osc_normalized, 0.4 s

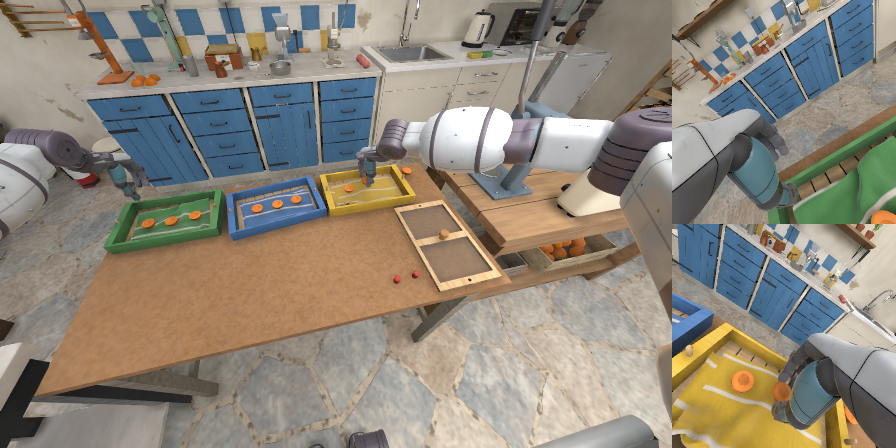R 853 -274 54, 1 0 -100, 100 0 1, 31, tips 22 32 153, 30 84 154, 6 82 154. L 915 521 95, -1 -1 -100, -100 -2 1, 50, tips 21 -23 153, 30 -93 154, 6 -94 155. Base. Head -12 50. Camera 207 -16 601, 63 -13 -77, -21 -98 0

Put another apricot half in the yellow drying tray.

[-0.002, -0.001, -0.084, 0.000, 0.000, 0.000, 0.73, 0.000, 0.000, 0.000, 0.000, 0.000, 0.000, 0.000, 0.000, 0.000, 0.000, 0.000, 0.000, 0.000, 0.000, 0.000, 0.16, 0.000, 0.000, 0.000, 0.000, 0.000, 0.000, 0.000, 0.000, 0.000, 0.000, 0.000, 0.000, 0.000, 0.000]
